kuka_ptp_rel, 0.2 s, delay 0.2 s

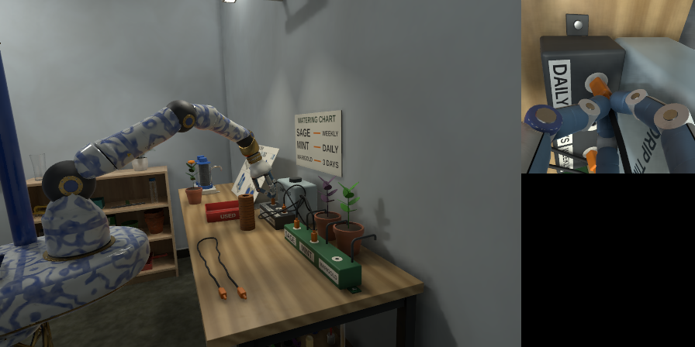R joints 1 57 26 59 -46 58 76, 734 69 96, 32 -21 -93, 67 -64 37, 1, tips 0 -6 146, 10 4 148, -7 3 147. Torso joints 523. Base. Camera 37 -853 384, 57 81 -17, 81 -58 -5

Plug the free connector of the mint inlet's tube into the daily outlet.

PTP_REL {A1 0.06, A2 -0.13, A3 0.00, A4 0.10, A5 0.04, A6 0.00, A7 -0.03}
GRIP(6.4)
SET_thumb({thumb_x 0.0, thumb_y 6.3, thumb_z -3.9})
SET_index({index_x -7.7, index_y -4.8, index_z -6.9})
SET_middle({middle_x 7.8, middle_y -4.7, middle_z -6.6})
